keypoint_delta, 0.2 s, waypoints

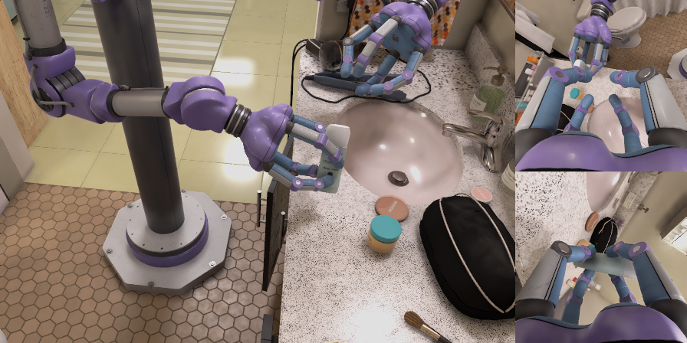R 149 568 596, 90 35 -26, 24 -89 -38, 33, tips 0 -27 178, 26 0 178, 0 26 178, -27 0 178. L 222 475 761, -63 51 -58, -71 -10 69, 51, tips 0 36 179, 36 0 179, 0 -35 178, -36 0 179. Camera 674, 1 70 72, 100 -2 0

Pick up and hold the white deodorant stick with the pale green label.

R506493522502496520503522539t500504499i495500498m500495498r507499497 L500500500497500503504500497t500501500i500500499m500500500r500500499
